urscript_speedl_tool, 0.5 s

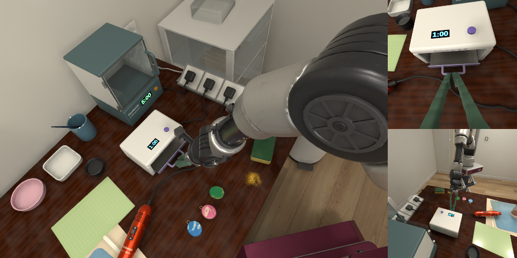R -114 694 312, -44 87 24, 48 0 88, 0. Camera 1503, -9 84 53, 99 10 0

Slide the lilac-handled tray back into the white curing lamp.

speedl(in_tool([0.007, 0.003, 0.004, 0.00, 0.00, 0.00]), a=5)
rq_move(255)
